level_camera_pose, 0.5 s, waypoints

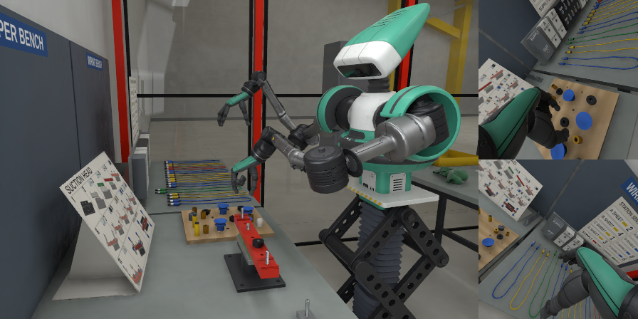R -18 158 1518, -1 100 0, -98 0 -22, 96, tips 15 -12 123, 21 106 124, 4 106 125, -13 107 122, -28 104 102. L 18 359 1193, 0 100 -1, 94 -1 -35, 24, tips 15 -19 124, 16 -74 125, 6 -43 74, -10 -41 67, -22 -39 60. Base. Camera 463, 0 20 98, 100 -1 0
R495540630499600500402500478096t500500500i500500500m500500500r500500500l500500500 L504590548500600499594499465024t500500500i500500500m500500500r500500500l500500500 B500500500

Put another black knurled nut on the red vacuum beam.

L503604569500600500589500454024
